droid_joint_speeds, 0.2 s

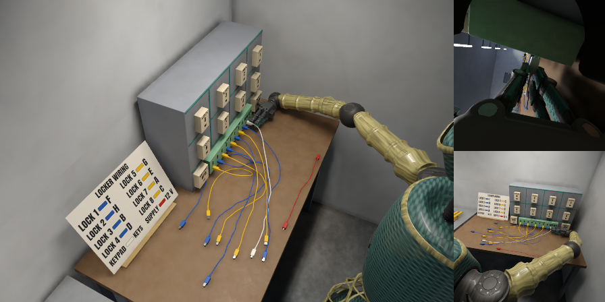R joints 81 46 66 36 18 -99 -22, 890 -482 52, 6 100 -1, 0 -1 -100, 14. Torso joints 545. Base. Camera 294 819 1265, 36 -61 -71, -86 -51 0

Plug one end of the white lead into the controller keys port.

[-0.03, -0.09, 0.01, -0.17, 0.02, -0.08, 0.03, 1.00, 0.000, 0.000, 0.000, 0.00]
